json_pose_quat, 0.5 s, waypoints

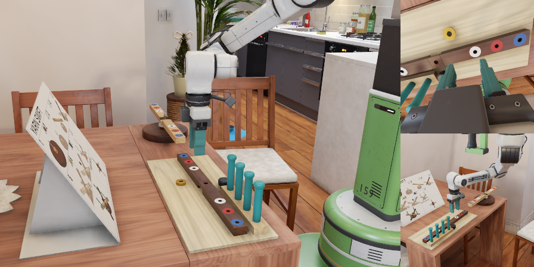R 677 28 99, 0 0 -100, -12 -99 0, 45. Base. Camera 1037 975 485, -34 -88 -32, -93 36 2
{"arm": {"position": [0.677, 0.028, 0.099], "rotation": [0.001, -0.998, 0.062, 0.000], "gripper": 0.045}, "base": [0.000, 0.000, 0.000]}

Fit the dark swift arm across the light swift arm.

{"arm": {"position": [0.680, 0.073, 0.083], "rotation": [-0.001, -0.948, 0.318, 0.001]}}
